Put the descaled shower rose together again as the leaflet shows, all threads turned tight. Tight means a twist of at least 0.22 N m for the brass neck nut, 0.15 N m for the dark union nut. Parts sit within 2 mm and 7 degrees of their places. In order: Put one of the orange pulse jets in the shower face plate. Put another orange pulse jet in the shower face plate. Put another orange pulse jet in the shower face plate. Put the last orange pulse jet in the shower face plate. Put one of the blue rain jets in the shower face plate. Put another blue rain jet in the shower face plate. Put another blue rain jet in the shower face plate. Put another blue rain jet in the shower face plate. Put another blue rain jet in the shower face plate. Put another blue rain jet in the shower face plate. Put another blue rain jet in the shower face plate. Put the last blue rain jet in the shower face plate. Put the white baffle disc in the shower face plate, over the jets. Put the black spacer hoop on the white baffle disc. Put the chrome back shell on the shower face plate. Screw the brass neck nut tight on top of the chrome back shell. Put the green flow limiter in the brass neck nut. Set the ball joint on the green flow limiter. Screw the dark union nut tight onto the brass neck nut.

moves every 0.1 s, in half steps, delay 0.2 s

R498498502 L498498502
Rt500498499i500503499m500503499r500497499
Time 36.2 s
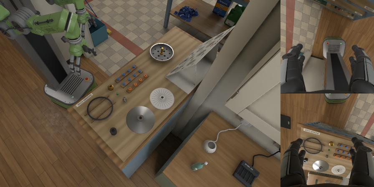C560 R424676401500600500543500590126t518426647i518574647m482574647r482426647e356636431 L403710501500600500457500410126t518574647i518426647m482426647r482574647e344673544

Rt500490495i500510495m500510495r500490495
Rt500481488i500520489m500520489r500480489
Rt500477483i500524484m500524484r500476484 L498500500
Rt500483485i500519486m500519486r500481486
hold
Rt500497497
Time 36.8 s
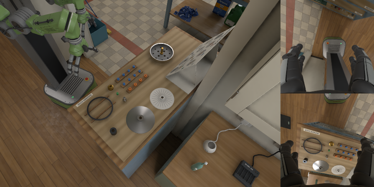C560 R424676401500600500543500590126t518404632i518595635m482595635r482405635e356636431 L403710501500600500457500410126t518574647i518426647m482426647r482574647e344673544

hold
Rt500501501i500499500m500499500r500501500 Lt500499500i500501500m500501500r500499500
R498504502t500507506i500493504m500493504r500507504 L502500498500488500500t500494500i500506500m500506500r500494500
R498510502498502498500t500512510i500488508m500488508r500512508 L511502494500468500500t500488500i500512500m500512500r500488500
R496516501t500511509i500487508m500487508r500513508 L518502490500442500500t500489500i500511500m500511500r500489500
R496520501498504498500t500512509i500488508m500488508r500512508 L522504487500420500500t500491500i500511500m500511500r500489500
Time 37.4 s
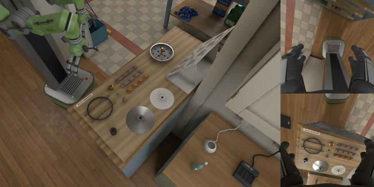C560 R424676401500600500543500590126t518404631i518596633m482596633r482404633e356637431 L404710500500600500463500407123t518570647i518430647m482430647r482570647e345673544

R496526499499504496500t500512508i500489507m500489507r500511507 L524502485500406500500t500494500i500511500m500511500r500489500
R496530501499504496500t500511507i500489507m500489507r500511507 L522502485500400498500t500495500i500511500m500511500r500489500
R492532503497506493500t500510505i500489505m500489505r500511505 L522502487500398498500t500495500i500511500m500511500r500489500
R489536505495508493500t500508503i500489504m500489504r500511504 L520504487500396500500t500493500i500511500m500511500r500489500
R485536506497508493500t500507502i500490502m500490502r500510502 L520504487500396500500t500492500i500511500m500511500r500489500
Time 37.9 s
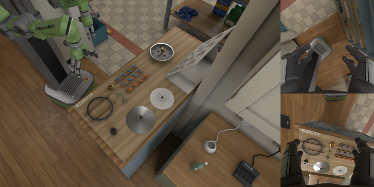C560 R423683401503600498546500589126t518422645i518578644m482578644r482422644e354644432 L410711497500600500540500408092t518556647i518448647m482449647r482552647e351676539

R483534506497508493500t500505501i500489501m500489501r500511501 L520502487500396500500t500492500i500504500m500504500r500496500
R481530507495508491500t500505500i500488500m500488500r500512500 L522502487500396498500t500491500i500505500m500505500r500495500
R478524509495508491500t500506500i500489500m500489500r500511500 L522504485500396498500t500491500
R478516509495508493500t500509500i500489500m500489500r500511500 L522502485500400498500t500500499i500506499m500506499r500494499
R478508509497508495500t500509500i500489500m500489500r500511500 L522502485500406500500t500488498i500523495m500523495r500477495
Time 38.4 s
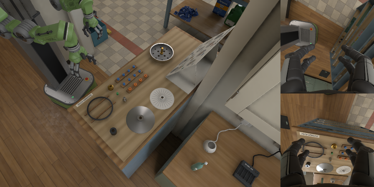C560 R420692402510599494553500585111t518433647i518560647m482560647r482440647e348656435 L416712493500600500598500479068t518543647i518460647m482460647r482540647e357677535

R480504509497506495500t500509500i500489500m500489500r500511500 L520502487498422500500t500499500i500502500m500502500r500498500
R485502506t500508500i500496500m500496500r500504500 L518502490498442500500t500498500i500494501m500494501r500506501e518500490
R489500505498502498500t500508500i500496500m500496500r500504500 L511500495500466498500e511496494
Rt500509500i500496500m500496500r500504500 L502500498500486498500e507498497
Rt500500499i500498500m500498500r500502500 L498500500
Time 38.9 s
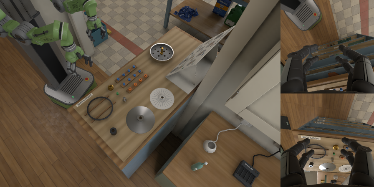C560 R415694404514599490557500582084t518447647i518547647m482547647r482453647e341662438 L422713489499600500588501547057t518538646i518465646m482465646r482535646e363678531

Rt500507500i500485499m500485499r500515499
Rt500501500i500499500m500499500r500501500
Rt500504500
Rt500502499
R496498501 L495498503
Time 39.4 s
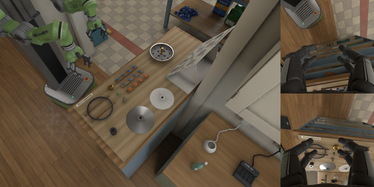C560 R415694404514598490558500582068t518455647i518539647m482539647r482461647e341663438 L422713489500600500587500550060t518538646i518462647m482462647r482538647e363678531

Rt500501500
L498498502
hold
hold
hold
B504502500
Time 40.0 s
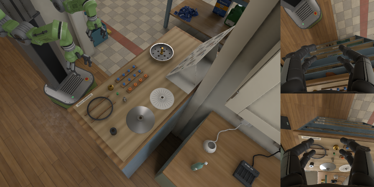C560 R415694404514598490558500582070t518457647i518543647m482543647r482457647e340663438 L422713489500600500587500550060t518538646i518462647m482462647r482538647e363678531

B511506501
B519510501
B525514501
B532517502
B538521502
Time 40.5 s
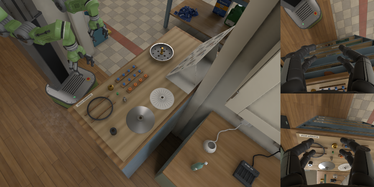C560 R420694404515598490557500582070t518457647i518543647m482543647r482457647e345663438 L427712489501600500587499550060t518538646i518462647m482462647r482538647e367678531

B544523503
B548526503
B551528503
B554529503
B556530503
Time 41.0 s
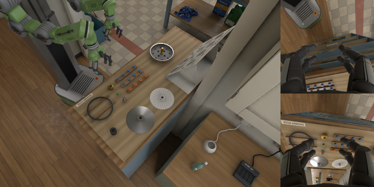C560 R444694406515598490557500582070t518457647i518543647m482543647r482457647e370663440 L450713492500600500586500551060t518538646i518462647m482462647r482538647e391678533

B558531503
B558531503
B556530503
B554529503
B552528503
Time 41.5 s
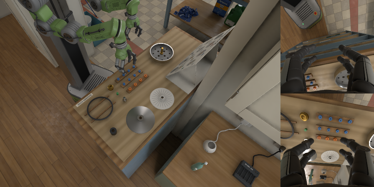C560 R483694410514598490556500583070t518457647i518543647m482543647r482457647e404663443 L488713496500600500586500552060t518538646i518462647m482462647r482538647e424678536

B548526503
B543523503
B538520502
B532517502
B526514501
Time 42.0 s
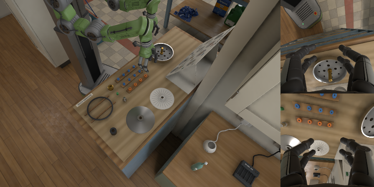C560 R513694414514598490555500584070t518457647i518543647m482543647r482457647e434663445 L517713499500600500585500552060t518538646i518462647m482462647r482538647e454678539

B519510501
B511506501
hold
hold
hold
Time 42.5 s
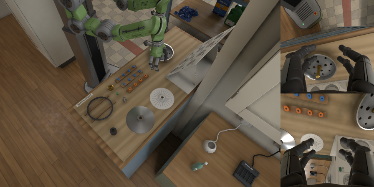C560 R526694415514598490554500584070t518457647i518543647m482543647r482457647e449663447 L529713501500600500585500553060t518538646i518462647m482462647r482538647e467678540

hold
hold
hold
R502500502
hold
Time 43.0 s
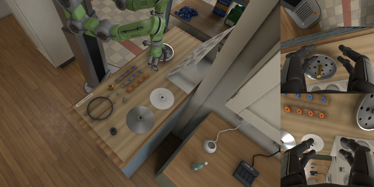C560 R524694415515598490554500584070t518457647i518543647m482543647r482457647e449663446 L528713500500600500585500553060t518538646i518462647m482462647r482538647e468678540

hold
hold
R496500497 L496498499i500501500m500501500r500499500
R493506477498504498500t500506500i500494500m500494500r500506500 L495496491t500494500i500506500m500506500r500494500
R487514452498510498500t500512500i500488500m500488500r500512500 L491494480t500488500i500512500m500512500r500488500
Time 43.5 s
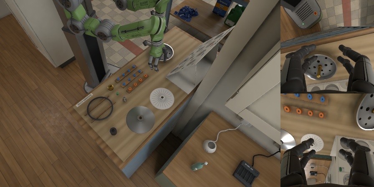C560 R525694415515598490554500584070t518457647i518543647m482543647r482457647e449663447 L528713500500600500585500553060t518538646i518462647m482462647r482538647e468678540

R477524424497514495500t500512500i500488500m500488500r500512500 L481498465498500500500t500488500i500512500m500512500r500488500e497494492
R466528400495518493500t500511500i500488500m500488500r500512500 L471504447496502497500t500499500i500502500m500502500r500498500e493494491
R455530390495520493500t500508499i500489498m500489498r500511498e491516480 L462508428493502495500t500492498i500513497m500513497r500487497e490502486
R450528388495522493500t500502500i500498500m500498500r500502500e488502482 L456510415491502495500t500498500i500503500m500503500r500497500e490508482
R441526388493522493500t500505499i500494499m500494499r500506499e486496484 L455510407489504494500t500496500i500504500m500504500r500496500e496514475
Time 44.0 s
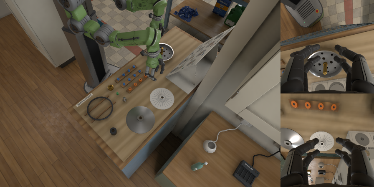C560 R519700397517598486564500577041t518472647i518529647m482529647r482471647e447667442 L524713491501600498585500552040t518528646i518472647m482472647r482528647e467676538

R437524390493522493500t500500501i500500501m500500501r500500501 L457512403487504492500t500496499i500507498m500507498r500493498
R430524395493522495500t500499500 L464512400485504492500t500484495i500523491m500523491r500477491
R426520398493522495500t500498500 L468512398485504494500t500499500i500502500m500502500r500498500
R419518401493520495500i500501500m500501500r500499500 L474510397485504494500t500505502i500491503m500491503r500509503
R415514405491520495500 L478510398485504492500
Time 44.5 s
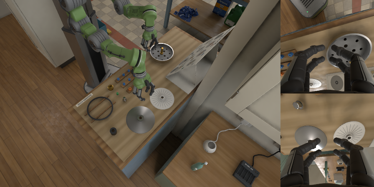C560 R503707367518596478578500563035t518474647i518525647m482525647r482475647e440669434 L514717465507599489587499550008t518514643i518491642m482491642r482509642e466681532

R410512410490522497500 L485510397485504492500r500507502
R405510416490522497500 L489508395485504494500t500501501
R400506421492520497500 L493508396485504494500
R397506427492520497500 L494508400487504494500
R400504435492520497500 L494508412489502494500
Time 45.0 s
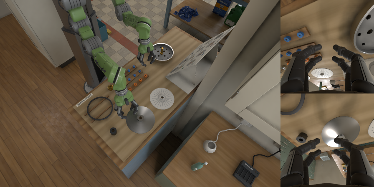C560 R480711342517593468588499547036t518474646i518526647m482526647r482474647e432673427 L509720437512597477588500547029t518523646i518478646m482478646r482522646e468683518

R409500444492518499500 L496506427491502495500
R427498461494514499500 L497510449492502497500
R447498476494510499500 L500510470
R471498490 L501508490
hold
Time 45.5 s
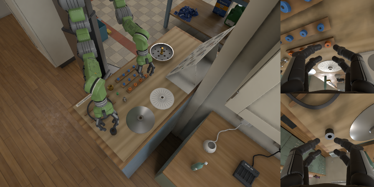C560 R457712326514591461594499533036t518474646i518526647m482526647r482474647e424674422 L508723416515594470589500545029t518523647i518478646m482478646r482522646e469680506

hold
hold
hold
hold
R499498504
L501498504
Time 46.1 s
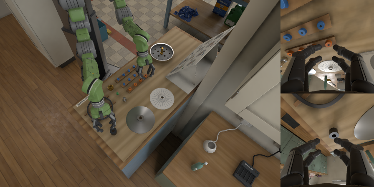C560 R455712325514591460595500532036t518474646i518526647m482526647r482474647e423675422 L508723415515594470589500545029t518523647i518478646m482478646r482522646e469680505

hold
R499496504
hold
hold
L500512502t500495500i500504501m500504501r500496501
L502522502
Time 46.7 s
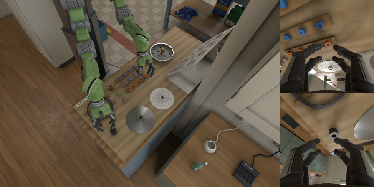C560 R455712326514591460595500532036t518474646i518526647m482526647r482474647e423675422 L509723416515594470589500545029t518523647i518478646m482478646r482522646e470680505

L502518502t500494500i500505500m500505500r500495500
Lt500495500i500506500m500506500r500494500
R500498502 Lt500495500m500506500r500494500
L499502504t500500499i500505500m500505500r500494500
Li500501499m500506499r500494499
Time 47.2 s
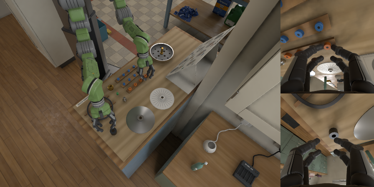C560 R455712326514591460595500532036t518474646i518526647m482526647r482474647e423675422 L509726416515594470589500545018t518516647i518483647m482484647r482516647e470681505

Lm500506499r500494499
Lm500505500r500494500
Lt500501500m500504500r500495500
Li500499500m500504500r500496500
Lt500499500i500502500m500502499r500497499
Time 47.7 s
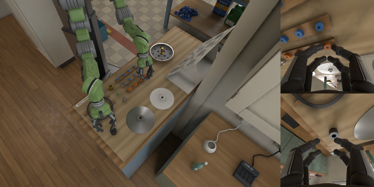C560 R455712325514591460595500532036t518474646i518526647m482526647r482474647e423675422 L509726415515594470589500545018t518517646i518483646m482492646r482507647e470681505

Lt500494499i500508498m500507497r500492496
L499498504t500491497i500513496m500512494r500487493
L500482502t500491497i500513495m500513494
L499464504500502500500t500492497i500510496m500511495r500489495
L503456510500510500500t500495498i500506498m500507497r500493497
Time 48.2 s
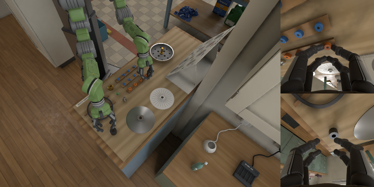C560 R455712326514591460595500532036t518474646i518526647m482526647r482474647e423675422 L509726416515594470589500545015t518516646i518485646m482493646r482505646e470681505

L505464523500520500500t500496499i500504499m500505498r500495498
L511476538500538500500
L515484551500558500500i500506498m500506497r500494497
L516488559500572500500t500495498i500508498m500508497r500492497
L516488559500580500500t500494498i500509497m500509496r500491496
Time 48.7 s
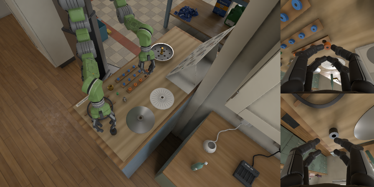C560 R455712325514591460595500532036t518474646i518526647m482526647r482474647e423675422 L511718421509594467597500525016t518516646i518484646m482493646r482505646e471680507

L514490557500582500500t500493497i500510496m500510495r500490495
L514490555500584500500t500492497i500511496m500511495r500488495
L512492556500584500500t500491497i500513495m500513494r500487494
L514490557500584500500
Re501510494 L514490557502584500500
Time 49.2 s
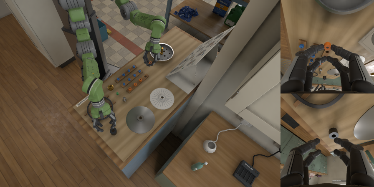C560 R455712326514591460595500532036t518474646i518526647m482526647r482474647e423675422 L514715436484594469589500454015t518516646i518485646m482494646r482505646e478678514

L514490555500584500500
L516490555500584500500
L516492557500584500500
L518490559500584498500
L519490563500584498500
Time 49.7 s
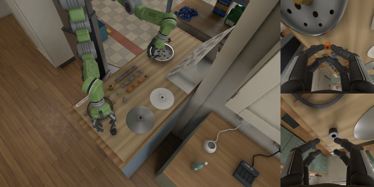C560 R455712326514591460595500532036t518474646i518526647m482526647r482474647e423676422 L518713450467594489533500406015t518515646i518485646m482494646r482505646e485666514

L521490566500584500500e513452494
Re500498500 L523490566500582500500e508466497
Re500502498 L525490566500578500500e504474503
L525490564502570500500
L520492555502552500500e499488510
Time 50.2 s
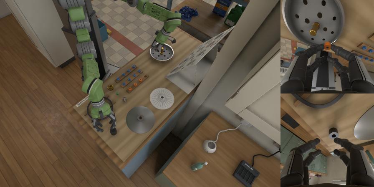C560 R455712326514591460595500532036t518474646i518526647m482526647r482474647e423676422 L524711467469594513460500408015t518515646i518485646m482494646r482505646e488653514

L516492543500534500500e499500510
L508496525500518500500
Lt500493497i500510496m500510495r500489495
Lt500496498i500506498m500506497r500494497
Lt500497499i500505499m500505499r500495498
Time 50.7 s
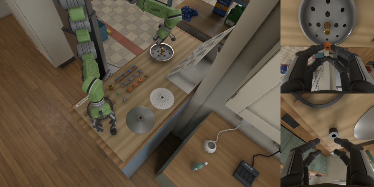C560 R455712326514591460595500532036t518474646i518526647m482526647r482474647e423677421 L529709478475594523431500427015t518515646i518485646m482494646r482505646e488650516

L500502502m500505498
L499522504m500506498
L499542504i500505498
L499558504
L502562502
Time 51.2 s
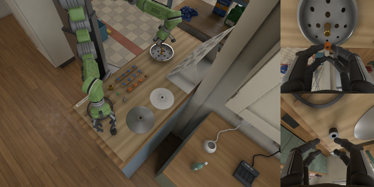C560 R455712326514591460595500532036t518474646i518526647m482526647r482474647e423677421 L529712478475594524431500427016t518516647i518484647m482493646r482505646e488651516

L500554502t500495498i500506498r500494497
L498536502t500494498i500507498m500508497r500492497
L497518504t500495498i500506498m500506497r500494497
Lt500496498i500505498
hold
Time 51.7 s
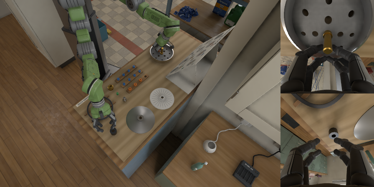C560 R455712326514591460595500532036t518474646i518526647m482526647r482474647e423677421 L529725478475594524431500427015t518516646i518484646m482493646r482505646e488662516

Lm500506498
Lt500497499i500504498m500504498r500496498
L500500502t500499500i500501500m500501500r500499500
Lt500501500i500499500m500499500r500501500
Lt500501500i500499500m500499500r500501500
Lt500502500i500498500m500498500r500502500
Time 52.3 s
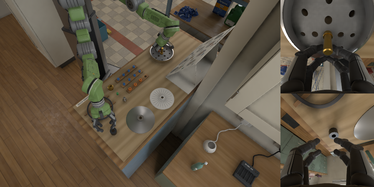C560 R455712326514591460595500532036t518474646i518526647m482526647r482474647e423677421 L529726478475594524431500427016t518516646i518484646m482493646r482506646e488662516

Lt500503500i500498500m500498500r500502500
Lt500506500i500494500m500493500r500507500
Lt500506500m500487500r500514500
Lt500503500i500497500r500513500
L500486502t500499500
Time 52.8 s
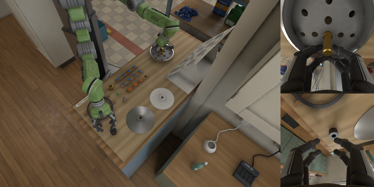C560 R455712326514591460595500532036t518474646i518526647m482526647r482474647e423677421 L529726478475594524431500427024t518520646i518480646m482489646r482509647e488662516

L498472502t500499500
L491462495500494500500r500502500
L480462485500486500500
L466472467500466500500
L451486448500444500500e491510491
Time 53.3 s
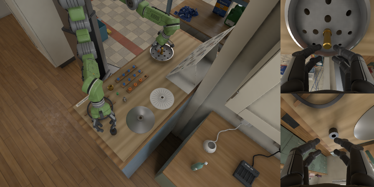C560 R455712326514591460595500532036t518474646i518526647m482526647r482474647e423677421 L528721477475594523432500426029t518523646i518477646m482478647r482522647e488659516

L444496439500428500500e487516494
L444498437500420500500
Re502498498 L449498436498416500500e479536503
L453500437498414500500
L458500437498412502500
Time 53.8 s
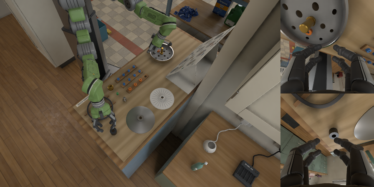C560 R455712325514591460595500532036t518474646i518526647m482526647r482474647e423677421 L516718463467594508477501403029t518523646i518477646m482478647r482523647e484662515

L464500438500414502500
L473500437500414500500
L477498436498414500500
L479498436498414500500
L483498437500414500500
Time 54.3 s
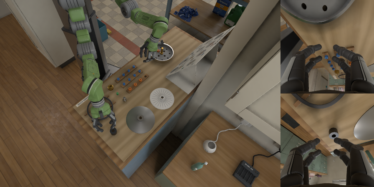C560 R455712326514591460595500532036t518474646i518526647m482526647r482474647e423677421 L506718445471594483552501415029t518523646i518477646m482478646r482523647e478676515

L485498433498412500500
L488498432498412500500
L490498430498414500500
L490500428498416500500
L490502428500420500500
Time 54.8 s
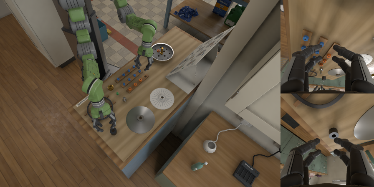C560 R455712326514591460595500532036t518474646i518526647m482526647r482474647e424677421 L503718428489594468595500469029t518523646i518477646m482478646r482523647e472683511

L490506432500430500500
L493518450498450498500
L496528475498470498500
L497522493500486500500
hold
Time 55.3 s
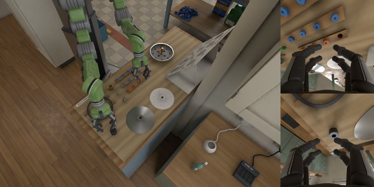C560 R455712325514591460595500532036t518474646i518526647m482526647r482474647e424677421 L501720408513594469592500539029t518523646i518477646m482478647r482523647e468679499

hold
hold
L502512502t500498500i500502500m500503500r500497500
L502524502t500496500i500505500m500505500r500495500
L501518504t500496500r500495500
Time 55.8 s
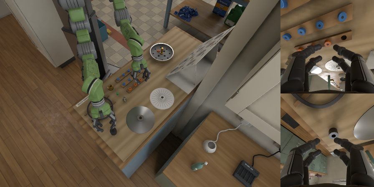C560 R455712326514591460595500532036t518474646i518526647m482526647r482474647e424677421 L501723407515594470589500545029t518523646i518477646m482478647r482523647e467679498

Lt500496500i500505500m500505500r500495500
L499500504t500496500i500505500m500505500r500495500
Lt500496500i500505500m500505500r500495500
Lt500496500i500505500m500505500r500495500
Lt500501500i500499500m500505500r500495500
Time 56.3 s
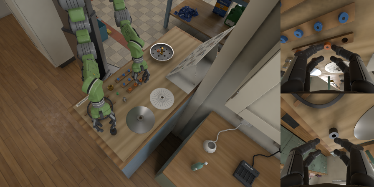C560 R455712326514591460595500532036t518474646i518526647m482526647r482474647e424677421 L501726407515594470589500545018t518517646i518483646m482484647r482516647e467680498

Lm500505500r500495500
Lm500505500r500495500
Lm500505500r500495500
Lt500498499i500502499m500502499r500498499
Lt500494498i500508498m500506497r500494497
